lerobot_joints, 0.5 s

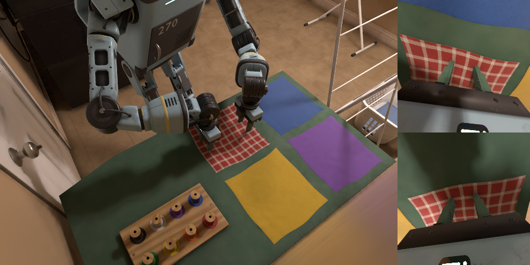R joints 77 42 -76 104 64 -87 -15, 448 -198 813, 0 1 -100, -97 26 0, 43. L joints 66 -4 -51 71 32 -103 -55, 498 -24 814, 1 -1 -100, 96 -28 1, 44. Torso joints 456. Base. Camera 807 -610 1645, -40 42 -81, 72 70 0
{"right_j1.pos": 76.5, "right_j2.pos": 41.8, "right_j3.pos": -75.9, "right_j4.pos": 104.4, "right_j5.pos": 63.9, "right_j6.pos": -86.6, "right_j7.pos": -14.8, "right_grip.pos": 39, "left_j1.pos": 65.8, "left_j2.pos": -4.2, "left_j3.pos": -51.1, "left_j4.pos": 71.0, "left_j5.pos": 32.3, "left_j6.pos": -103.0, "left_j7.pos": -55.0, "left_grip.pos": 40, "t1.pos": 455.6, "forward.pos": 0.0, "left.pos": 0.0, "turn_left.pos": 0.0}

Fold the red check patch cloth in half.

{"right_j1.pos": 76.3, "right_j2.pos": 41.6, "right_j3.pos": -76.2, "right_j4.pos": 104.0, "right_j5.pos": 63.4, "right_j6.pos": -86.4, "right_j7.pos": -14.8, "right_grip.pos": 30, "left_j1.pos": 65.9, "left_j2.pos": -4.3, "left_j3.pos": -51.2, "left_j4.pos": 70.5, "left_j5.pos": 32.3, "left_j6.pos": -102.7, "left_j7.pos": -55.1, "left_grip.pos": 31, "t1.pos": 454.5, "forward.pos": 0.1, "left.pos": 0.0, "turn_left.pos": 0.0}
